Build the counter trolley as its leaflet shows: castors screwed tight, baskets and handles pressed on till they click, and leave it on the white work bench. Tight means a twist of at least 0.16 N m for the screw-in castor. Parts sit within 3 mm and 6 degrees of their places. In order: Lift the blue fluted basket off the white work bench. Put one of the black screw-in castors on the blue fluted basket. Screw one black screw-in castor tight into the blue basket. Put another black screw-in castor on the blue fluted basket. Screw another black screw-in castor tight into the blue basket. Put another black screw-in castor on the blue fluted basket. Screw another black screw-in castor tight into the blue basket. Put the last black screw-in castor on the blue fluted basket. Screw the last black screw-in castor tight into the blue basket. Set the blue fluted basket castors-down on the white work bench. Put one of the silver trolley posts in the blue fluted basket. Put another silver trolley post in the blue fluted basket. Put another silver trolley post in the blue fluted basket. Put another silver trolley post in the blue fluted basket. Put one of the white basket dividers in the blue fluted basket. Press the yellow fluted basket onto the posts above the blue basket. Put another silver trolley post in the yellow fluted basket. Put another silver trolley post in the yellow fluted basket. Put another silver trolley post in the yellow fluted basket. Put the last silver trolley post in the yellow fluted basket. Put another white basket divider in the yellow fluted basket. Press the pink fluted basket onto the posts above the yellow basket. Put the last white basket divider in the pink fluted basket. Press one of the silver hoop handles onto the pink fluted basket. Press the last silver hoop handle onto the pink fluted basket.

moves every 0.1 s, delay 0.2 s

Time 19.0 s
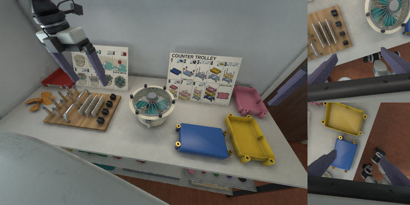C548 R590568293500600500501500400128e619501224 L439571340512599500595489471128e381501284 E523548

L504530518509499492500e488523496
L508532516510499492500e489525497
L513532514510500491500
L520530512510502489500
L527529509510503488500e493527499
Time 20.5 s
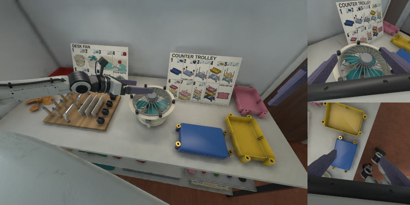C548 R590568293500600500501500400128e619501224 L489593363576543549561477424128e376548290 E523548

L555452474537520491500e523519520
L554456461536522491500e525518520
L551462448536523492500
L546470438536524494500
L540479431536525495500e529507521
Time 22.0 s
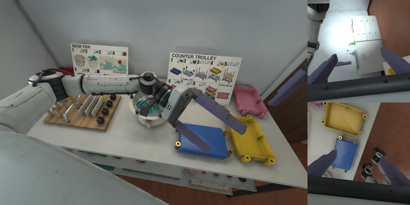C548 R590568293500600500501500400128e619501224 L543576281569523432481597513128e422559321 E523548

L484546502529520507500e527486507
L485542511529518507500e525484506
L485538518528517507500e523483505
L487532523526515508500e524487503
L489526527524514507500
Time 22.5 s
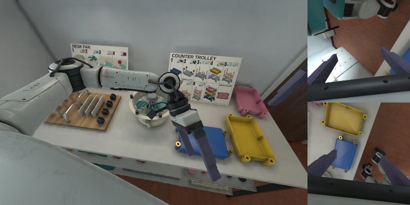C548 R590568293500600500501500400128e619501224 L535602278536569437489570570128e437552326 E523548

L490520530523512507500
L492515531521510506500e516486501
L494511530519509506500e514491500
L495507528517508505500e515492499
L497503525516506504500e513491499
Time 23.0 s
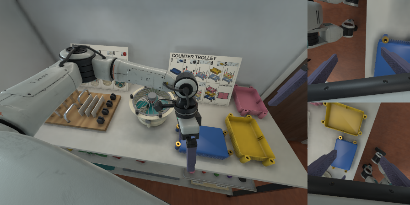C548 R590568293500600500501500400128e619501224 L529615293512594468503532595128e448544327 E523548

L497502522513505504500e511492499
L498501518510504503500e509493499
L499500514508503502500e507496499
L499499510506502502500
L500499506504501501500
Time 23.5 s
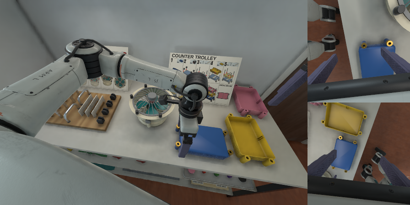C548 R590568293500600500501500400128e619501224 L527618306502600494513506599128e454540327 E523548

hold
L500500500
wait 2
L500500500500500500460
L500500500500500500460
L500500500500500500460
hold
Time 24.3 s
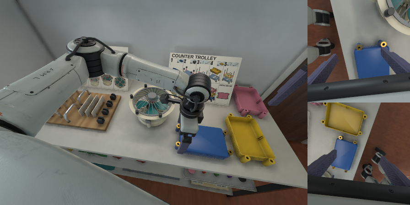C548 R590568293500600500501500400128e619501224 L527618309500600500515500599128e455539327 E523548

L500500500500500500460
L500500500500500500460
L500500500500500500460
L500500500500500500473
hold
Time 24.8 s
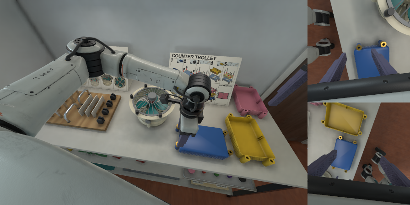C548 R590568293500600500501500400128e619501224 L527618309500600500515500599063e455539327 E523548

hold
hold
L500505500
L500512500
L500523500
L500533500
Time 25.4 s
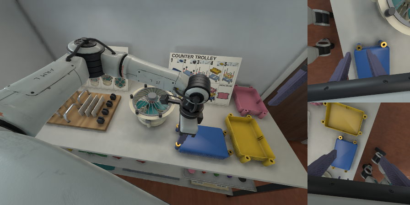C548 R590568293500600500501500400128e619501224 L527619309500600500515500599046e455539327 E523548

L500539500
L499541500500501500500
L499538500
L500531500
L501522500
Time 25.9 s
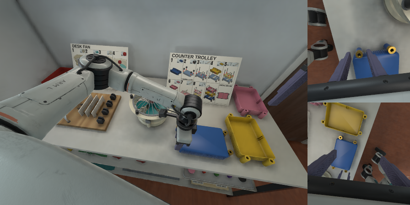C548 R590568293500600500501500400128e619501224 L527639309499600500516500599046e457549325 E523548

L500515500
L500508500
hold
hold
R500500500500500500460 L499499500500500500460
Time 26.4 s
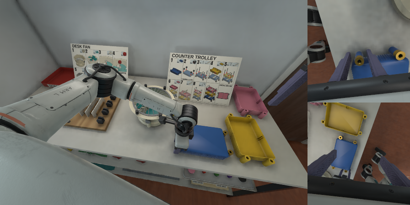C548 R590568293500600500501500400128e619501224 L527648309500600500516500599046e458555323 E523548

R500500500500500500460 L499500500500500500460
R500500500500500500460 L500500500500500500460
R500500500500500500460
R500500500500500500477 L500500500500500500460
L500500500
hold
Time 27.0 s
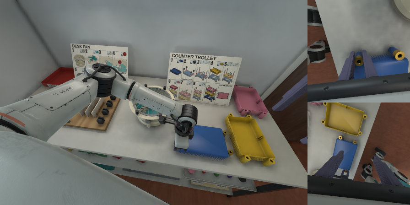C548 R590568293500600500501500400088e619501224 L527648309500600500516500599022e458555323 E523548

hold
L500499500
L500493500
L500484500
L502469500
L501456501
